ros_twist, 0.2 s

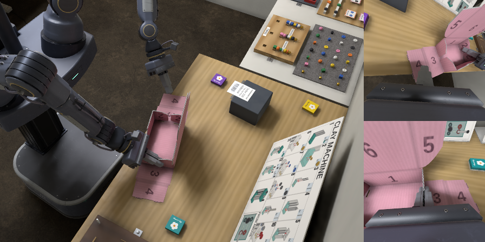R 606 -29 808, 73 28 -62, 36 -93 0, 2. L 469 229 829, 62 -36 -70, -6 -91 42, 0. Base. Camera 979 -473 1896, -31 47 -83, 84 54 0

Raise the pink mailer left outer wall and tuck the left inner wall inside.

right_twist: {linear: {x: 0.000, y: 0.000, z: 0.000}, angular: {x: 0.00, y: 0.00, z: 0.00}}
right_gripper: {position: 0.000}
left_twist: {linear: {x: -0.069, y: 0.130, z: -0.012}, angular: {x: -0.15, y: 0.27, z: 0.04}}
left_gripper: {position: 0.000}
cmd_vel: {linear: {x: 0.000, y: 0.000}, angular: {z: 0.00}}
